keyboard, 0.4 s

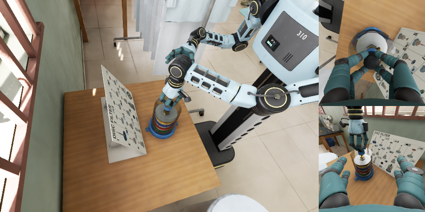R 172 549 651, -48 29 -83, -86 0 50, 110, tips 19 -63 131, 19 63 131, -19 63 131, -19 -63 131. L 128 608 450, 0 100 0, -78 1 -63, 12, tips 19 13 130, 19 -15 130, -19 -13 130, -19 12 129. Base. Camera 848, 11 81 57, 99 -13 0

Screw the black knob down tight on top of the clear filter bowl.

R> x1 L> w1 e45 x12
